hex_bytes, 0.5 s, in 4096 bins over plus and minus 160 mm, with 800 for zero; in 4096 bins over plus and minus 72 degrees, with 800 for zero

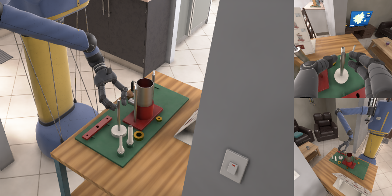R -89 968 1146, 49 54 -69, -82 0 -58, 31, tips 0 -28 177, 15 26 178, -15 26 178. Base. Camera 2030, 3 63 78, 100 -5 0

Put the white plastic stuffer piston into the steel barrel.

800804803800800800F0C80089D80380076F7FF80075D802800800800
